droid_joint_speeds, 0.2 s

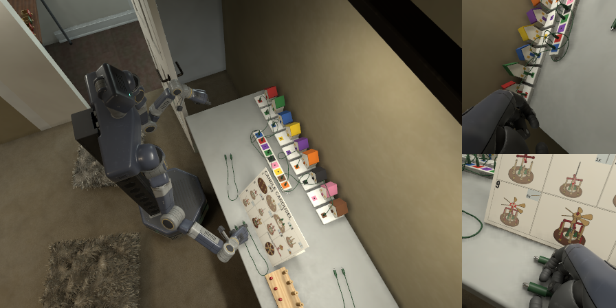R joints 90 38 -52 46 76 -80 -62, 345 -497 -4, -5 46 -88, 99 10 0, 12, tips 18 28 106, 17 66 107, 6 44 74, -10 40 66, -21 39 60. L joints 39 4 -34 127 8 -89 -37, 421 221 192, 17 30 -94, -87 50 0, 11, tips 17 -28 106, 18 -65 108, 6 -43 75, -10 -40 66, -22 -39 60. Torso joints 619. Base. Camera 235 -826 1607, 14 43 -89, 93 -37 -3

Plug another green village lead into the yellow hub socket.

[0.00, 0.00, 0.00, 0.00, 0.00, 0.00, 0.00, 0.95, 0.002, 0.012, 0.000, 0.000, -0.010, 0.000, 0.000, 0.000, 0.000, 0.000, 0.000, 0.000, 0.000, 0.000, 0.000, 0.00, 0.00, 0.00, 0.00, 0.00, 0.00, 0.00, 0.88, 0.000, 0.000, 0.000, 0.000, 0.000, 0.000, 0.000, 0.000, 0.000, 0.000, 0.000, 0.000, 0.000, 0.000, 0.000, 0.000, 0.000, 0.000, 0.00]
